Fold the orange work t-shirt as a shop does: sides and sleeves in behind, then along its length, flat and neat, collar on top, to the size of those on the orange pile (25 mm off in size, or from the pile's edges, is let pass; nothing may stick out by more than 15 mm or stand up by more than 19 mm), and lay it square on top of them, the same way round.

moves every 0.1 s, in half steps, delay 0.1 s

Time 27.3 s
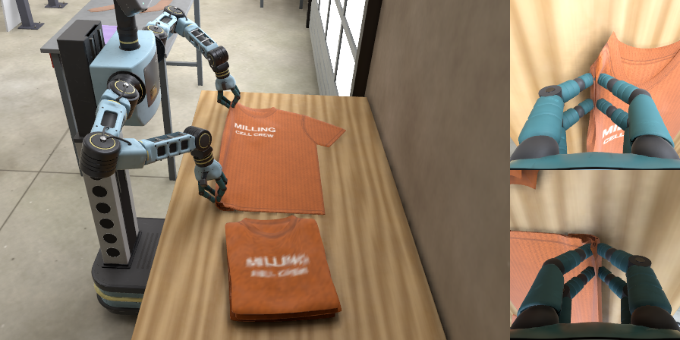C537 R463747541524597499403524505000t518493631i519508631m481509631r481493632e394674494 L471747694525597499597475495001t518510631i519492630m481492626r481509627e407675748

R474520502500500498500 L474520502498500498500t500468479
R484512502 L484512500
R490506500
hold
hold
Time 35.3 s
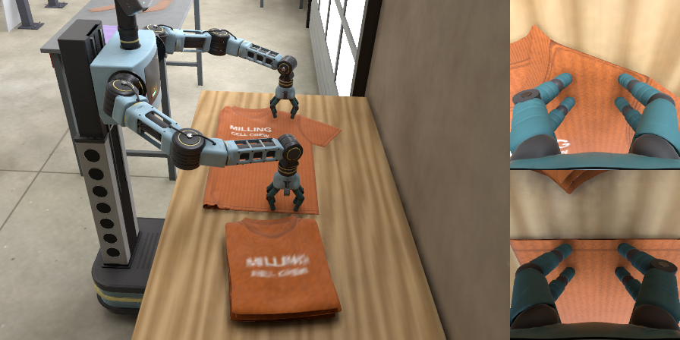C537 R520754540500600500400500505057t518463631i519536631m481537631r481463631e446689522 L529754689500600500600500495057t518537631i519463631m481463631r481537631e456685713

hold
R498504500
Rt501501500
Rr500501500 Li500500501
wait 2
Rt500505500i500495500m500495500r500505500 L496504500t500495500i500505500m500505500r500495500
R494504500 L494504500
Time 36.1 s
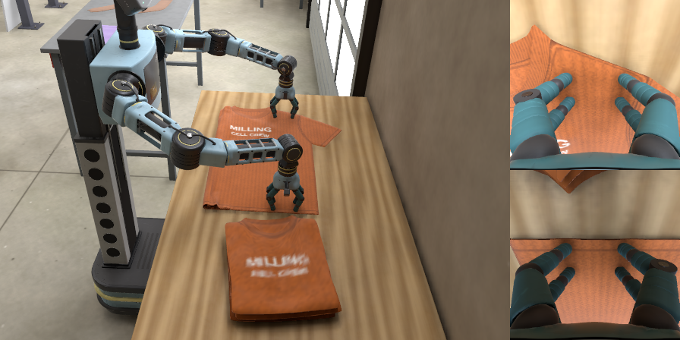C537 R520754541500600500400500505056t519464631i519536631m481536631r481463631e446689523 L529754689500600500600500495057t518537631i519464631m481464631r481537631e457686713

R492504500r500505500 L490504500t500495500m500505500
R490504500t500505500i500495500m500495500r500505500 L490504500t500495500i500505500m500505500r500495500
R488504500t500505500i500495500m500495500r500505500 L488504500t500495500i500505500m500505500r500495500
R488504500t500505500i500495500m500495500r500505500 L488504500t500495500i500505500m500505500r500495500
R488504500t500505500i500495500m500495500r500505500 L488504502t500495500i500505500m500505500r500495500
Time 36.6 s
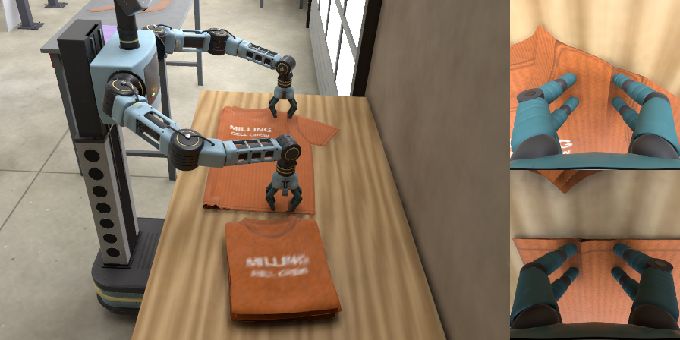C537 R519754541500600500400500505044t519470631i519530631m481530631r481469631e445689521 L527754689500600500600500495043t518529631i519469631m481470631r481532631e456685714

R488504500t500505500i500496500m500495500r500505500 L488504502t500495500i500505500m500505500r500495500
R488504500t500505500i500496500m500495500r500505500 L488504500t500495500i500505500m500505500r500495500
R488504500t500505500i500496500m500495500r500505500 L488506500t500495500i500505500m500504500r500495500
R488504500t500505500i500496500m500495500r500505500 L488504500t500495500i500505500m500504500r500495500
R488504500t500505500i500496500m500496500r500505500 L488504502t500495500i500504500m500504500r500495500
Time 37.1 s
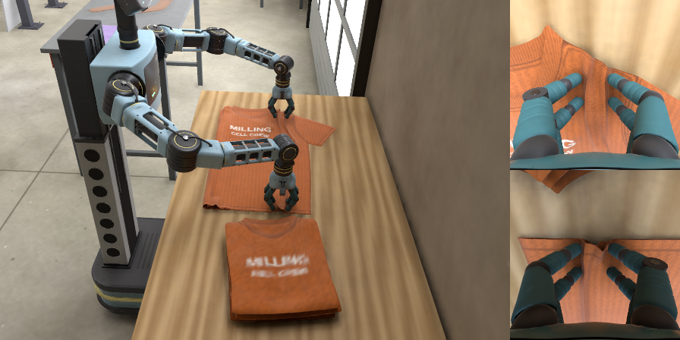C537 R517754541501600500400501505031t519476631i519524631m481524631r481474631e444689519 L525754690501600500600499495030t518522631i519476631m481476631r481526631e455685717

R488504500t500505500i500496500m500496500r500505500 L488504502t500495500i500504500m500504500r500495500
R488504500t500505500i500496500m500496500r500505500 L488506500t500495500i500504500m500504500r500495500
R488504502t500505500m500496500r500505500 L488506500t500495500i500504500m500504500r500495500
R488506500t500505500i500497501m500496501r500505500 L488504500t500495500i500504501m500503501r500495500
R488504500t500505500i500497501m500496501r500505500 L488504502t500495500i500503501m500503501r500495500
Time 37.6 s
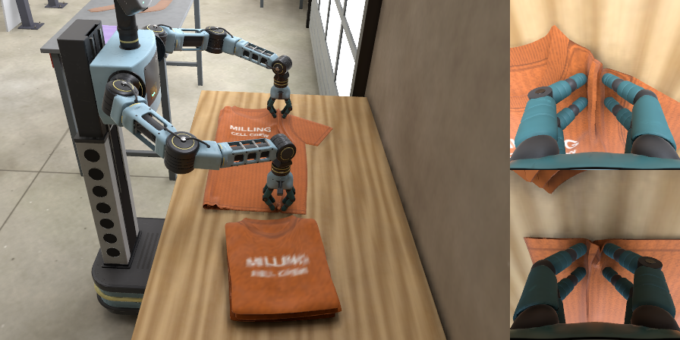C537 R515754541501600500400501505018t519484631i519518630m481517631r481480631e442689518 L523754690501600500600499495015t518515631i519483630m481483630r481520631e453685719

R488504500t500505500i500497501m500496501r500501500 L488504502t500495500i500504501m500503501r500495500
Rt500505500i500496500m500495500r500499500 Lt500495500i500504500m500504500r500495500
R492506500t500505500i500495500m500495500 L492506500t500495500i500504500m500504500r500495500
Rt500505500i500495500m500495500 Lt500494500i500505500m500504500r500495500
R496504500t500506500m500495500 Lm500504500r500495500
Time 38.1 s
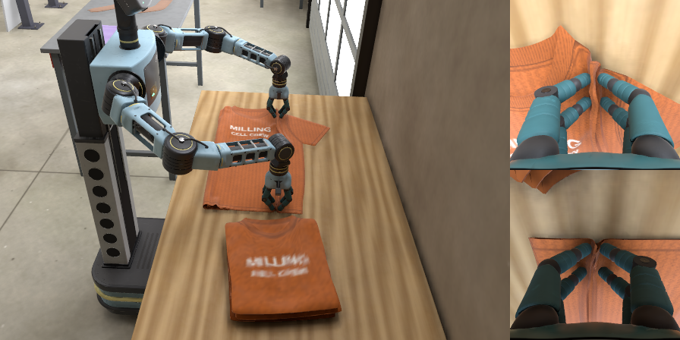C537 R514754541501600500400501505008t519489631i519513631m481511631r481480631e441689517 L522754690501600500600499495006t518510632i519488631m481488631r481514631e452685720

Rt500506500i500495500m500495500 L496504500t500499499i500505500m500505500r500495500
R498506500t500502500i500495500m500495500 Li500506500m500505500r500494500
Rt500500499i500494500m500494500 Lm500506500r500494500
Ri500493499m500494500 Li500502499m500507499r500493499
Ri500498499m500494499 Lm500508499r500498499
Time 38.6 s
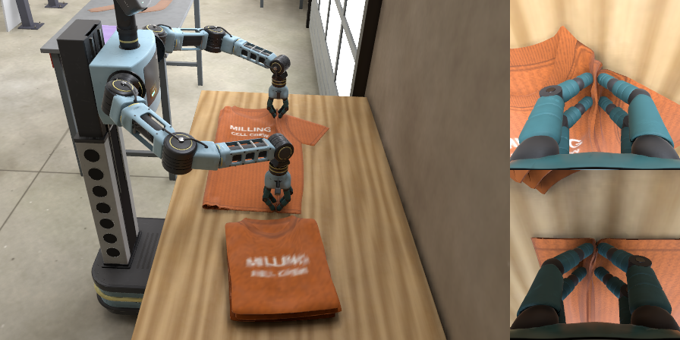C537 R513754541500600500400500505003t519490632i519510632m481506632r481480631e441689517 L522754690501600500600499495004t518510631i519490632m481490632r481512633e452685720

Rt500509497i500489495m500490495r500510497 Lt500494497i500511495m500511495r500488495
Rt500521490i500472483m500475483r500528487 Lt500483491i500528484m500528483r500471483
Rt500530481i500460468m500464468r500541474 Lt500473483i500541469m500540468r500458468
Rt500531478i500458464m500462464r500541471 Lt500470480i500543464m500543462r500455463
Rm500463465
hold
Rt500531479 Lm500542463
hold
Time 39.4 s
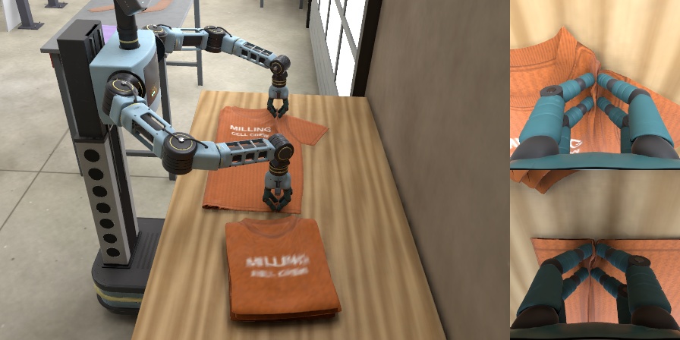C537 R513754541500600500400500505000t518492631i519508631m481501630r481484630e441689517 L522754690500600500600500495000t518509631i519493631m481493632r481509631e452685720

R498500500 L498500502
R496494500 L496496502
R494484500 L492486502
R490476500 L488476504
R484466498 L482466504
R480458498 L478460504
R474454498 L472454504
